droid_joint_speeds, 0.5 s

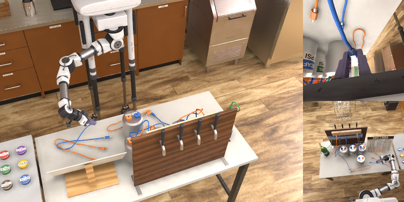R joints 80 84 -97 71 -53 92 64, 669 -286 888, -5 66 -75, -97 -22 -12, 17. Torso joints 677. Base. Camera 2066 -445 2450, -66 26 -71, 36 93 1

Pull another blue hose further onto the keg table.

[-0.15, -0.20, -0.21, -0.09, -0.12, -0.09, 0.03, 1.00, 0.000, 0.000, 0.000, 0.000]
